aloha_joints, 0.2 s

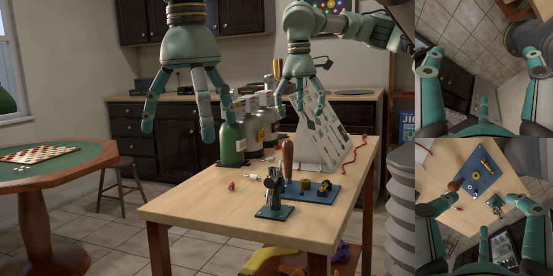R joints 111 16 -91 87 -110 118 90, 490 -34 254, -1 0 -100, -53 85 0, 92, tips 0 -58 147, 45 26 147, -45 26 147. L joints -4 126 11 100 -88 107 -109, 366 463 309, 0 0 -100, 0 -100 0, 142, tips 0 82 147, 71 -41 147, -71 -41 147. Torso joints 356. Base. Camera -65 847 411, 71 -67 -21, -70 -71 -7
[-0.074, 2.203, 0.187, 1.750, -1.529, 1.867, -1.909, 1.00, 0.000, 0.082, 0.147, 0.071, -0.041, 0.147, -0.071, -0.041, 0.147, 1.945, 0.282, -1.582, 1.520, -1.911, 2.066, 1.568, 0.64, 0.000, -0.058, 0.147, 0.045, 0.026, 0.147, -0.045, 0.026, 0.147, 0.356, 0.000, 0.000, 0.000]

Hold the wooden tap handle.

[-0.074, 2.203, 0.187, 1.749, -1.529, 1.867, -1.910, 1.00, 0.000, 0.082, 0.147, 0.071, -0.041, 0.147, -0.071, -0.041, 0.147, 1.921, 0.307, -1.670, 1.392, -1.915, 2.007, 1.196, 0.52, 0.000, -0.050, 0.147, 0.035, 0.020, 0.147, -0.035, 0.020, 0.147, 0.356, 0.000, 0.000, 0.000]
